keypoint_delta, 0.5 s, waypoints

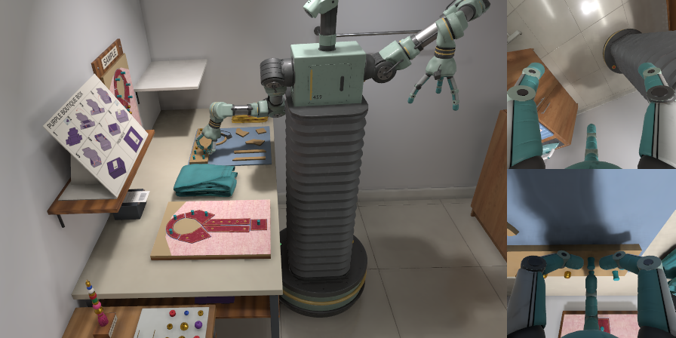R -297 1032 1769, -38 93 1, -48 -19 -86, 26, tips 0 -21 133, 18 11 132, -18 10 132. L 597 592 1298, 0 100 0, -100 0 -1, 142, tips 0 82 147, 71 -41 147, -71 -41 147. Base. Camera 1073, -3 55 84, 100 5 0

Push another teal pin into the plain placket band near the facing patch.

R488514500499499496503500504t500503500i498499500m502499500 L500500500500500500500500500 B500500500
